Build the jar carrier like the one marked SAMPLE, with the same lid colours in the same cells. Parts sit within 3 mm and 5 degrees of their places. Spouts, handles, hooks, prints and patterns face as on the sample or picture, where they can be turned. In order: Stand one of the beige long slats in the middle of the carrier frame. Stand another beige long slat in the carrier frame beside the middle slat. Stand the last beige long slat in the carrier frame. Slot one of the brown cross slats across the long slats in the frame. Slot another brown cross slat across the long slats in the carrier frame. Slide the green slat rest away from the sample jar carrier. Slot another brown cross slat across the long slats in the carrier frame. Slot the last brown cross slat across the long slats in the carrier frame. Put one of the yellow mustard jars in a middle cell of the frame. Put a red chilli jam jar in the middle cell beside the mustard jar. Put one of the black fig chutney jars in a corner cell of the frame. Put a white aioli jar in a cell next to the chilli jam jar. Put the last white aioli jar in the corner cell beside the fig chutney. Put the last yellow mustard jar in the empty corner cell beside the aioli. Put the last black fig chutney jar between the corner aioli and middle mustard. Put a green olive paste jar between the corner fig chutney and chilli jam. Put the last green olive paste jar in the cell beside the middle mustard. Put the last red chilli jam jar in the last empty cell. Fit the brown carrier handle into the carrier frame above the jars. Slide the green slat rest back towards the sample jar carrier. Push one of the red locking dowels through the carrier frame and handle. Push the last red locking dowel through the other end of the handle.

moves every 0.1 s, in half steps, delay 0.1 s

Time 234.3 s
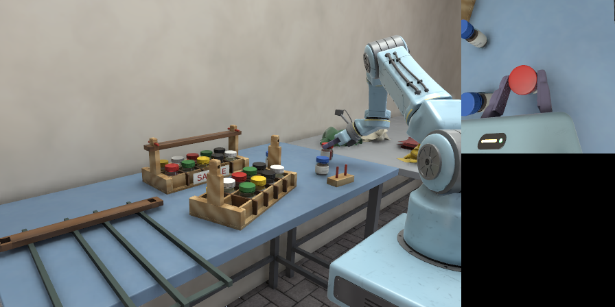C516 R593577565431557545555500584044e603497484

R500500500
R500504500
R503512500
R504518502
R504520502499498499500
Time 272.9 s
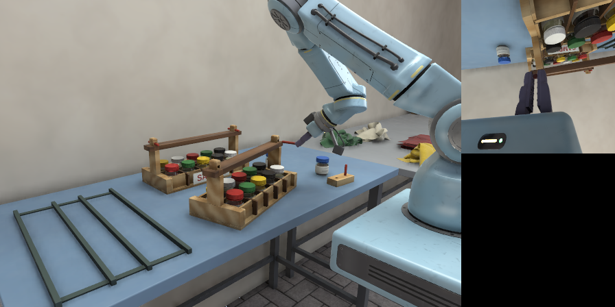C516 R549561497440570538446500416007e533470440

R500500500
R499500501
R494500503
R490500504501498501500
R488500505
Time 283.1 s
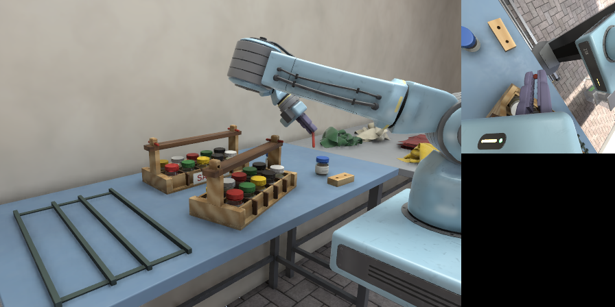C516 R556549492565571473533442426006e511498426

R406492456456458520500
R407494454455458522500
R409494456455458522500
R406496456455458522500
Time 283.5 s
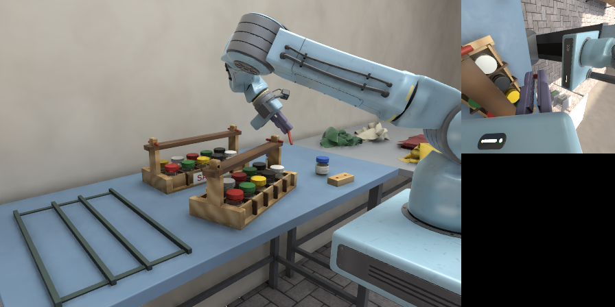C516 R538547483564571471558430458006e511491420

R406498456458458522500
R407500457458458522500e503488492
R406502456456458523500e503494500
R409504456456460523500e504498507
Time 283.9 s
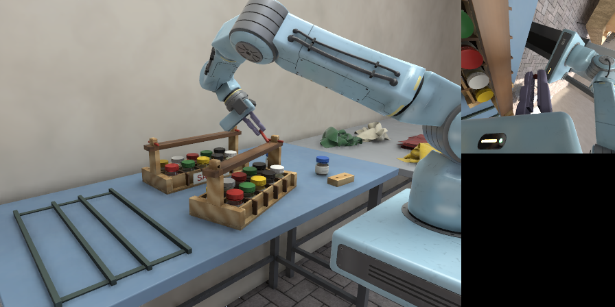C516 R518546473563571468576435505006e513486416

R409504456458460525500
R409508456459460523500
R406512456458458525500
R406516456458458525500
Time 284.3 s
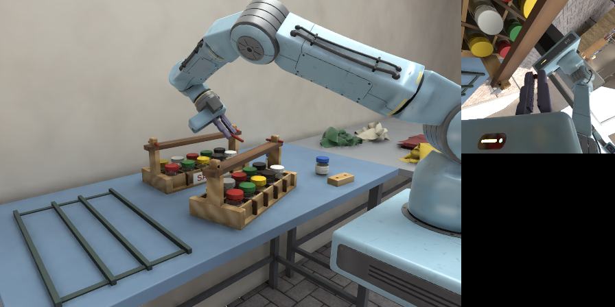C516 R497546463561571466577457548006e513486418

R410520457459460523500
R420532462463464522500
R436544471471472518500
R457550479480482513500
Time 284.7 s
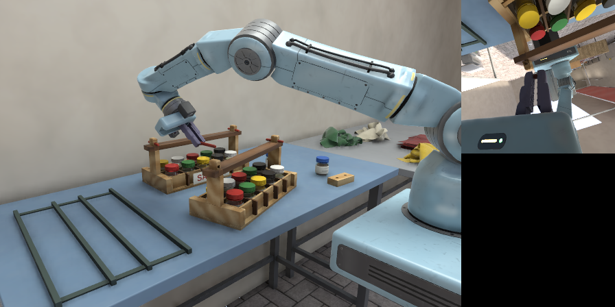C516 R478550453560571463561489579006e511496426

R482550492491494505500
R496538498
R501518501
hold
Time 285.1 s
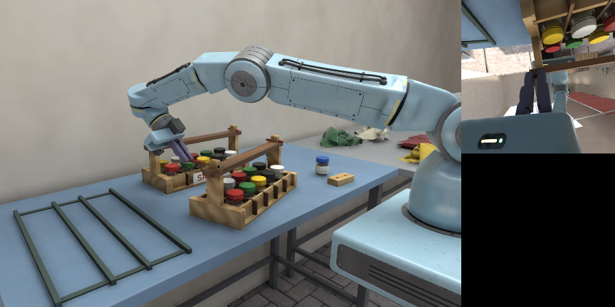C516 R472560451559571462554500584006e510506429

hold
hold
R501500499
R503498494500498500500
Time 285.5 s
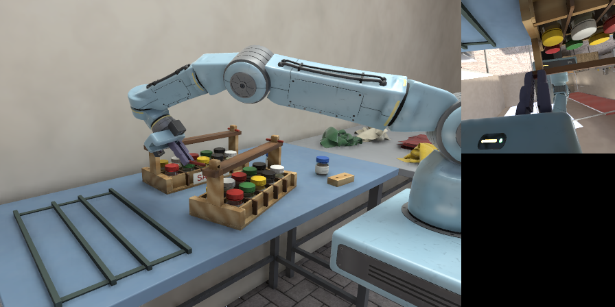C516 R472561451559571461555500584006e509506428

R506498492500498497500
R508498490
R509500492
R509500492
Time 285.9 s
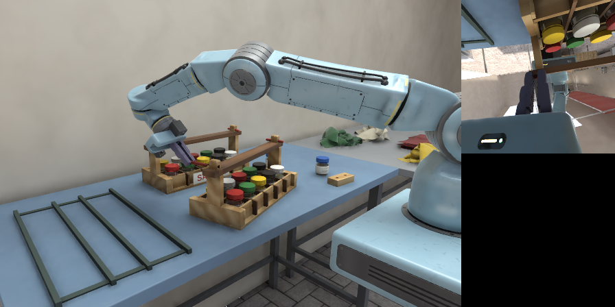C516 R474560449560570462554500584006e509504425

R507500493
R509500495
R512500495
R510498493
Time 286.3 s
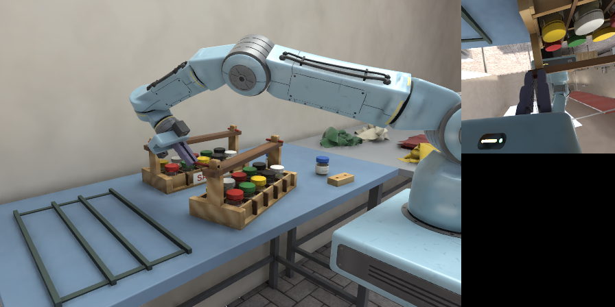C516 R476561448560570462554500584006e509502422

R509498495
R509500495
R509500495
R510500493
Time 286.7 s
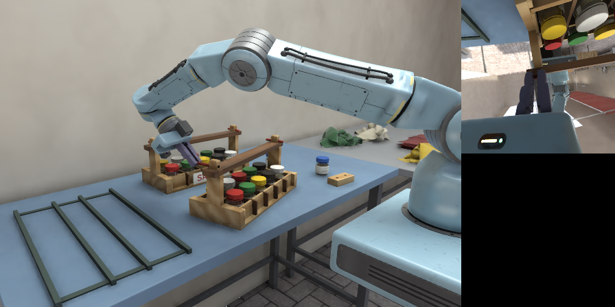C516 R478560446560570462554500584006e508499419

R510500493
R509500495
R509500495
R507500493
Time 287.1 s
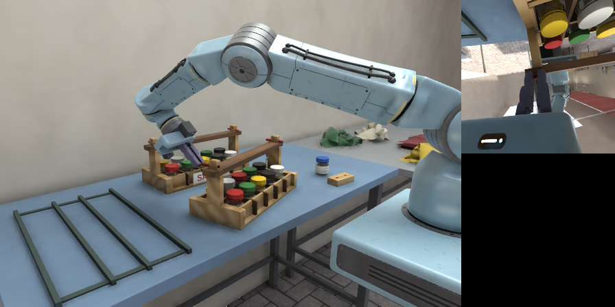C516 R480560445560570462554500584006e508497416

R510500493
R510500493
R509500495
R509500495e497498481
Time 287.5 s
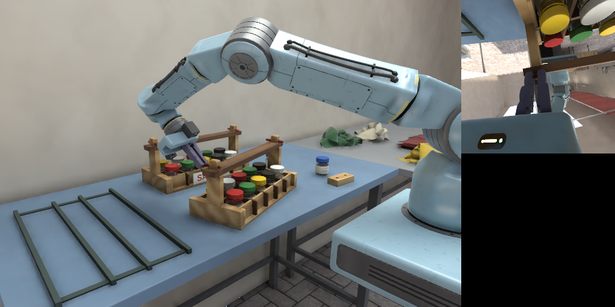C516 R482560444560570462554500584006e508495414

R509500495e500496482
R510500493
R509498495
R504498496
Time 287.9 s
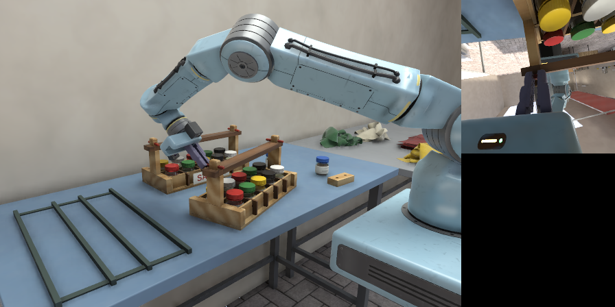C516 R484560442560570462554500584006e508494410

R501500499
hold
hold
R500500500500500500510
hold
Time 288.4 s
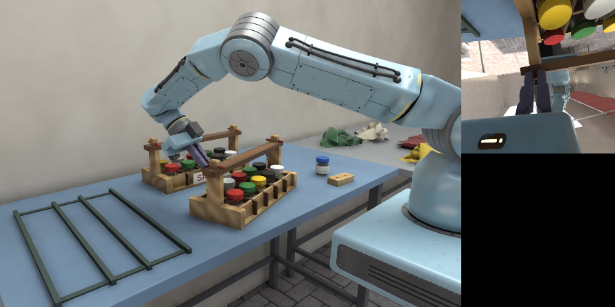C516 R485560442560570462554500584006e508494410

hold
hold
hold
R503500503
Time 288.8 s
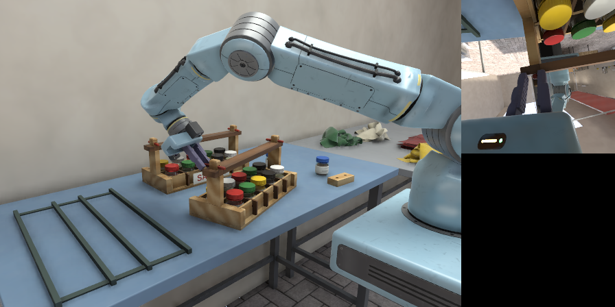C516 R485560442560570462554500584016e508494410

R500496506
R489486512
R481474515
R482462510
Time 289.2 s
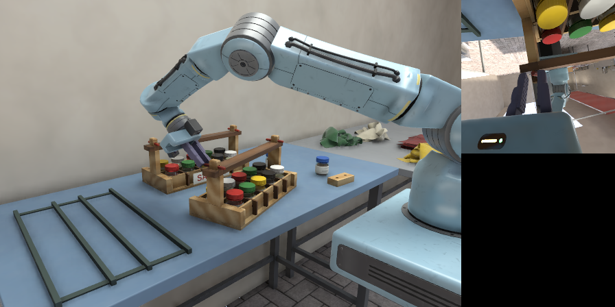C516 R483558444560570462554500584016e508494411

R490450507
R494434503
R499424501500500500540
R500436500500500500540
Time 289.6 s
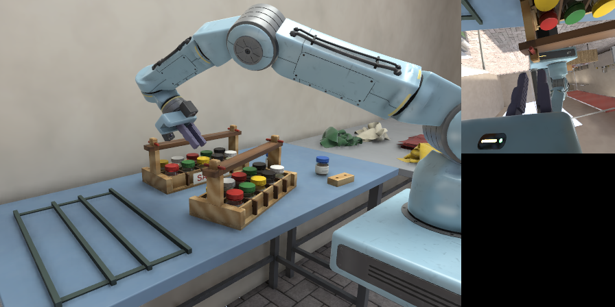C516 R481546445560570462554500584016e511489416

R500460500500500500540
R500480500500500500540
R500494500500500500536
R500500500
